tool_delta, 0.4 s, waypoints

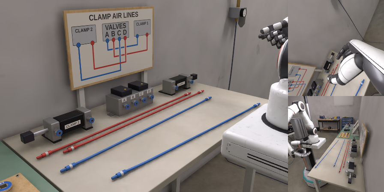R 513 167 1229, -96 28 6, 17 41 90, 46, tips 22 16 177, 22 105 165, 9 62 106, -14 57 94, -30 55 85. Base. Camera 473, 0 34 94, 100 1 0

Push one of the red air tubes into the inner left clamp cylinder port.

R484472552522479517480t501513481i502488492m500500500r500500500l500500500 B500500500
